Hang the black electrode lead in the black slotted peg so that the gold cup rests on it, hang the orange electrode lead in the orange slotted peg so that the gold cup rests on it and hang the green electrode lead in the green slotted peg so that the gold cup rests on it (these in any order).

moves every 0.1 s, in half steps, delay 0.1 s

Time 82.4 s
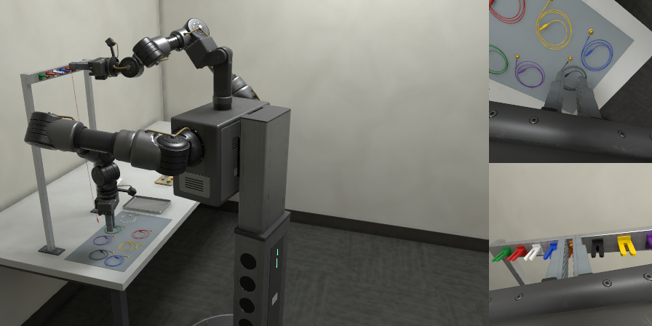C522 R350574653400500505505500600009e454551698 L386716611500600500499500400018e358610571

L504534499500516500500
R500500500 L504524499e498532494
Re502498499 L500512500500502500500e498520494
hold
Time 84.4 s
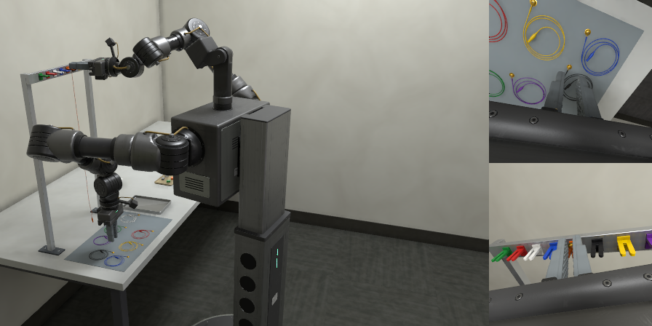C522 R350574653400500505505500600009e454550698 L387724611500600500484500401018e357619572

hold
hold
hold
hold
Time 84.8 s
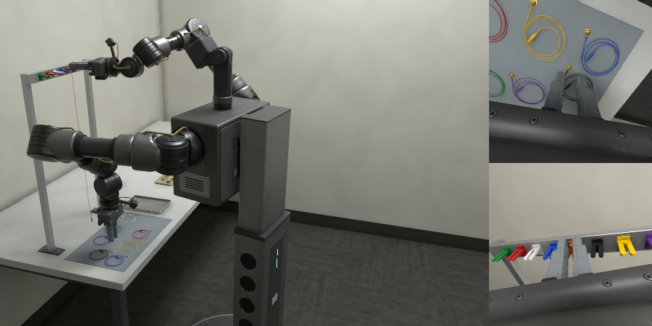C522 R350574653400500505505500600009e454550698 L387724611500600500484500401018e357619572

hold
hold
hold
hold
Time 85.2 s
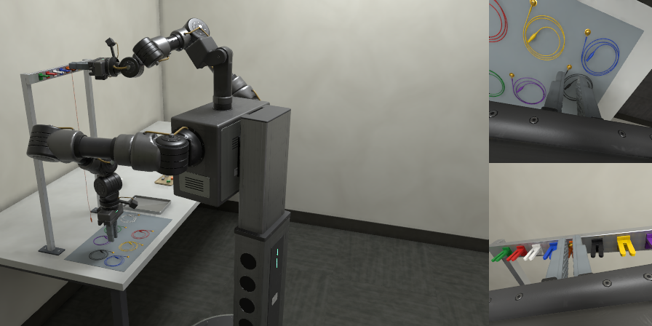C522 R350574653400500505505500600009e454550698 L387724611500600500484500401018e357619572

hold
hold
hold
hold
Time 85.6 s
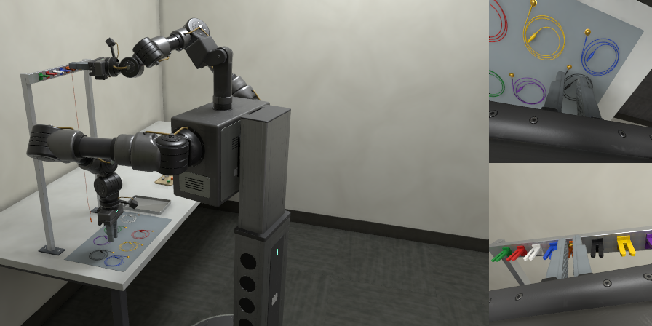C522 R350574653400500505505500600009e454550698 L387724611500600500484500401018e357619572

hold
hold
R500500500500500500509 L500506500
L500514500500502500500
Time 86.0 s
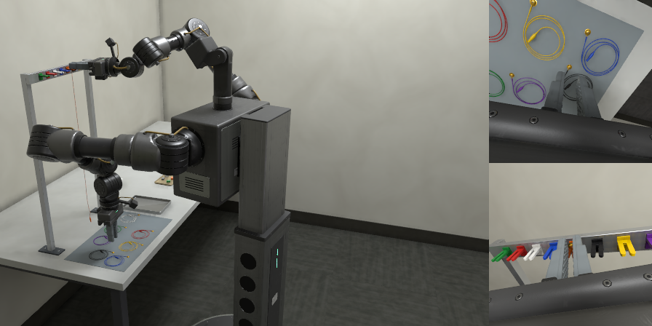C522 R350574653400500505505500600009e454550698 L387724611500600500484500401018e357619572

L502528499500504500500
L502540499502506499500
L500548500502508499500
L500548500500510500500
